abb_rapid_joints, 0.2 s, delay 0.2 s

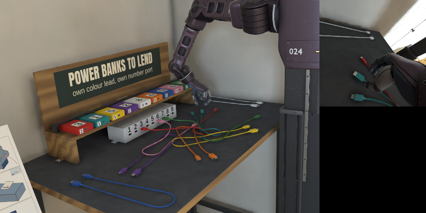R joints 72 123 -146 78 -55 63 -7, -143 -503 889, -3 -4 -100, -45 89 -3, 23, tips 12 21 104, 20 57 105, 5 57 105, -8 34 55, -18 33 50. Torso joints 753. Base. Camera 1118 241 1322, -76 -59 -29, -59 80 -9
MoveAbsJ [71.9,123.1,-146.2,78.0,-54.8,62.8,-7.1], vmax, fine, tool0;
g_MoveTo 22.9;
Set_thumb [12.0,21.4,104.1];
Set_index [20.4,56.7,105.2];
Set_middle [5.4,57.0,105.1];
Set_ring [-8.1,34.2,55.2];
Set_little [-18.2,33.1,49.8];
Set_torso [752.7];
Set_base [0.0,0.0,0.0];

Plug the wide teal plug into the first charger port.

MoveAbsJ [89.3,130.6,-146.5,73.8,-73.7,70.8,0.6], vmax, fine, tool0;
g_MoveTo 23.2;
Set_thumb [12.2,21.4,104.1];
Set_index [20.6,57.5,105.1];
Set_middle [5.0,57.3,105.1];
Set_ring [-8.1,34.5,55.3];
Set_little [-17.9,33.3,49.1];
